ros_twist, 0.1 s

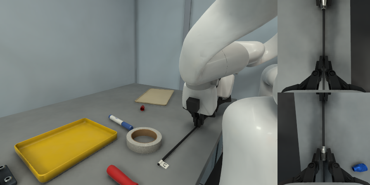R 241 -81 881, 7 37 -92, 100 1 8, 18. L 240 79 879, 5 -36 -93, -100 -2 -4, 5. Camera 69 588 1115, 64 -72 -26, -75 -66 0

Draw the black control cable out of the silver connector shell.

right_twist: {linear: {x: 0.000, y: 0.000, z: 0.000}, angular: {x: 0.00, y: 0.00, z: 0.00}}
right_gripper: {position: 0.000}
left_twist: {linear: {x: 0.000, y: 0.000, z: 0.000}, angular: {x: 0.00, y: 0.00, z: 0.00}}
left_gripper: {position: 0.000}
